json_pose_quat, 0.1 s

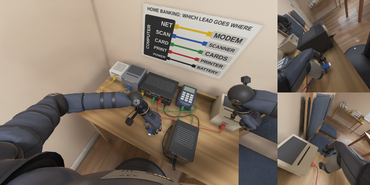R 411 -419 153, 15 -6 -99, -37 -93 0, 24, tips 15 27 124, 24 67 126, 6 66 125, -10 40 66, -21 39 60. L 335 -23 50, -14 3 -99, 24 97 0, 11, tips 15 -34 124, 24 -60 125, 5 -61 124, -10 -41 58, -21 -40 52. Base. Head 9 54. Camera 122 11 685, 58 9 -81, 15 -99 0
{"right": {"position": [0.411, -0.419, 0.153], "rotation": [0.016, 0.979, -0.187, 0.078], "gripper": 0.024, "thumb": [0.015, 0.027, 0.124], "index": [0.024, 0.067, 0.126], "middle": [0.006, 0.066, 0.125], "ring": [-0.010, 0.040, 0.066], "little": [-0.021, 0.039, 0.060]}, "left": {"position": [0.335, -0.023, 0.050], "rotation": [0.069, -0.120, -0.990, -0.007], "gripper": 0.011, "thumb": [0.015, -0.034, 0.124], "index": [0.024, -0.060, 0.125], "middle": [0.005, -0.061, 0.124], "ring": [-0.010, -0.041, 0.058], "little": [-0.021, -0.040, 0.052]}, "base": [0.000, 0.000, 0.000], "head": [0.150, 0.950]}

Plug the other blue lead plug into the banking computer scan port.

{"left": {"position": [0.324, -0.013, 0.058], "rotation": [0.068, -0.243, -0.968, -0.018], "gripper": 0.000, "thumb": [0.019, -0.065, 0.110], "index": [0.021, -0.045, 0.119], "middle": [0.005, -0.046, 0.118], "ring": [-0.010, -0.042, 0.057], "little": [-0.021, -0.041, 0.052]}, "head": [0.148, 0.950]}
